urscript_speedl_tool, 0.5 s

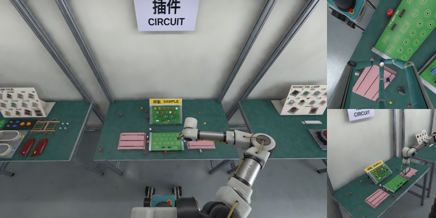R 168 1030 419, 1 100 3, -5 -3 100, 11, tips 0 -11 198, 11 8 199, -9 6 199. Base. Camera 1883, 0 81 58, 100 0 0

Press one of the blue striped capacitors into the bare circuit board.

speedl(in_tool([0.148, 0.026, 0.031, -0.05, -0.01, -0.09]), a=5)
rq_move(189)
set_thumb([0.000, 0.000, 0.000])
set_index([0.000, 0.000, 0.000])
set_middle([0.000, 0.000, 0.000])
set_base([0.000, 0.000, 0.000])
